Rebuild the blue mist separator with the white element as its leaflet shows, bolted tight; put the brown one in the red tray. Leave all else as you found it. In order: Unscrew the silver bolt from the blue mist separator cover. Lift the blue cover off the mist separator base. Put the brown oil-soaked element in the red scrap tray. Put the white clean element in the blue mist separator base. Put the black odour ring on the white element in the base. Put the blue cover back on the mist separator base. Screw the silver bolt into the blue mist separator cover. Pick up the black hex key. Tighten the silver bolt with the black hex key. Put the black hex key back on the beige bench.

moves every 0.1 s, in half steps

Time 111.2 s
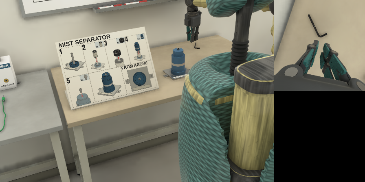C529 R571656680504599515561510421016e654589586

R521520558502414484500
R520518554501422486500
R515516543501440488500
R510510529502460492500
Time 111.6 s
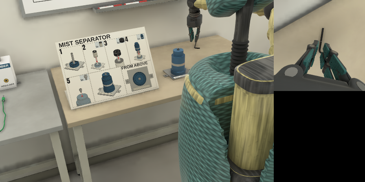C529 R575661691504598517594502466016e650595589

R505504514501478494500
R501498504500490498500
R498498500
hold
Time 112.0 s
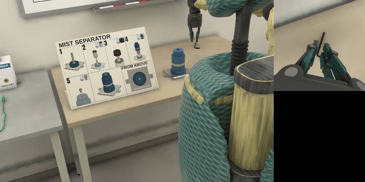C529 R576661693504598518597500476016e650596590

hold
R500504500498502500500
R502514500494502501500
R502526500489500504500
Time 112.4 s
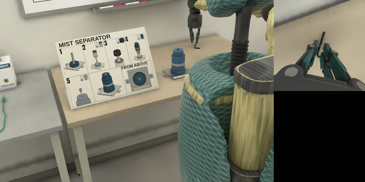C529 R576663694504599515597500476016e649597590

R502536500483500504500
R502538499480500506500
R500532498483500504500
R500520498489500504500
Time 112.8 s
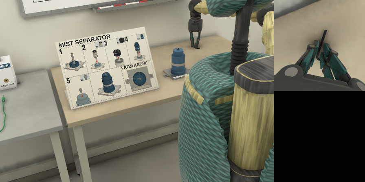C529 R577671694500600502597500476016e645603593

R498510500494500501500
R498506500
R498504500500500500497
R500504498
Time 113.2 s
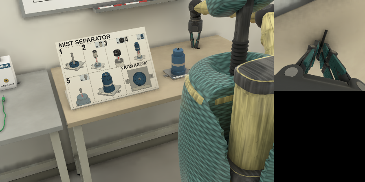C529 R576671694500600500597500476013e644605593

hold
hold
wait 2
R500502500500500498493
R500502500500500498493
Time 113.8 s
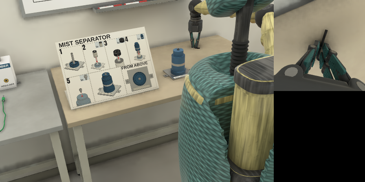C529 R576671694500600500597500476008e644605593

R500502500500500500494
hold
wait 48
R500498498
R501494496
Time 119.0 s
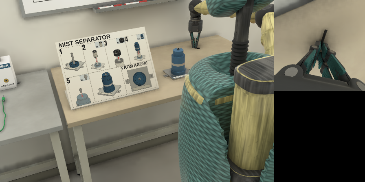C529 R577671694500600500597500476007e644605593

R503486488
R504478476
R502468455500502498500
R498460438
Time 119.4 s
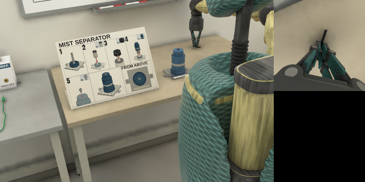C529 R577668688500600500597500475007e649601591

R484452422502502500500
R471452415502502500500
R462452411500504500500
R459454412500504500500
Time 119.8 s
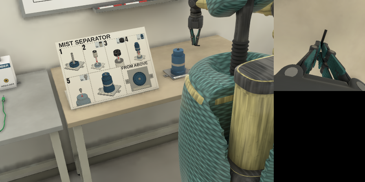C529 R572658671501600502596500473007e659593586

R459454412
R460454410500502500500
R457454412500504498500
R456454409500504498500e508474485
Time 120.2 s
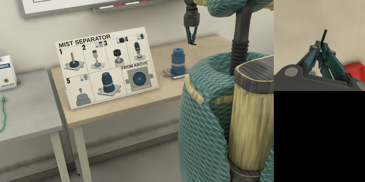C529 R564648652501600504596500471007e663586581

R458452410500504500500
R459454412500504500500
R458454410500504500500
R454458407500502500500
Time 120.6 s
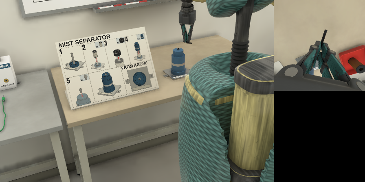C529 R556639633502600505595500468007e664580578

R455462405500502500500
R456468407500504500500
R454478407500504500500
R455486405500504498500
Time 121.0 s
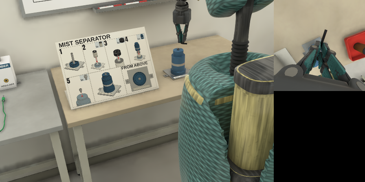C529 R547633613502600507594500466007e661573575

R455494403500504498500
R455498405502502500500
R457508412502502500500
R460524417500504500500
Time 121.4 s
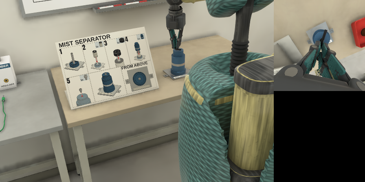C529 R538633593504600509593500464007e655566574

R466548428500504500500
R472568438
R475584449500504500500
R478594454502504500500
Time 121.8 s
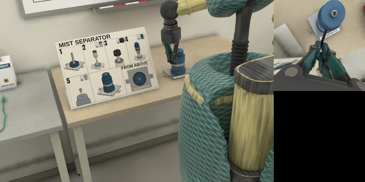C529 R532646580505599510592499461007e648566576

R481592460
R485582468500502502500
R491570479
R496556491500500500500
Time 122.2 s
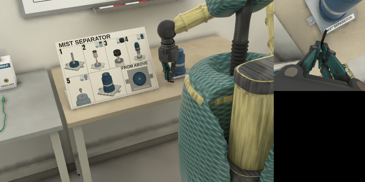C529 R529664573505599510591500460007e640570580

R499542496
R500528498
R500516498
R500510500
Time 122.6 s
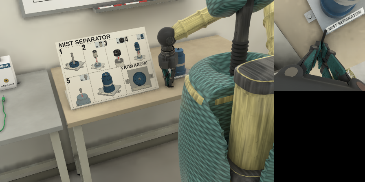C529 R529670573505599510592500460006e638572582

hold
hold
R500500500
hold
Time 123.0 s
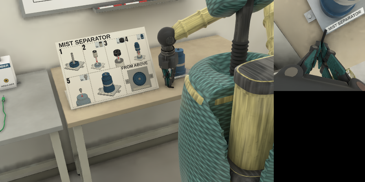C529 R529670573505599510592500460005e639572582

hold
hold
R500500500
hold
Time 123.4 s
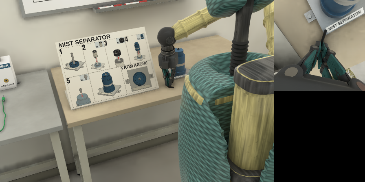C529 R529670573505599510592500460005e639572582

hold
hold
R500500500500500500508
hold
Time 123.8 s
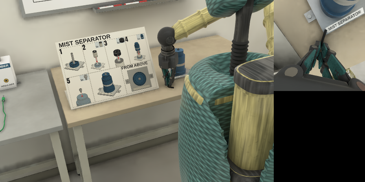C529 R529670573505599510592500460014e639572582

hold
hold
R500500500
R503504507495500503500
R505508514488500505500
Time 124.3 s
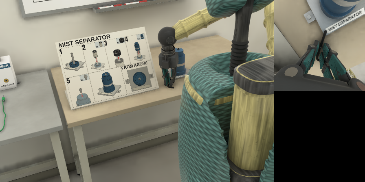C529 R529671574503600507592500460014e640573582

R506504516486500507500
R505498512488500505486
R503498507
hold
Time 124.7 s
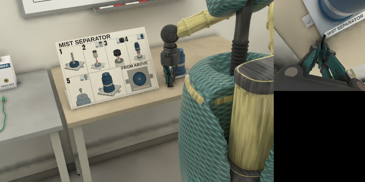C529 R530670576500600501592500460006e645577583

R500502500
hold
hold
R500502500500500500510
R500502500500500500508
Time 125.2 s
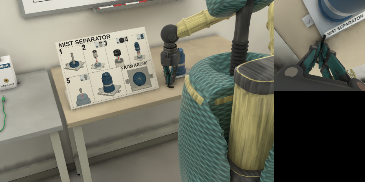C529 R530671576500600501592500460014e645577583

hold
hold
hold
R498506500
R498510500500500500486
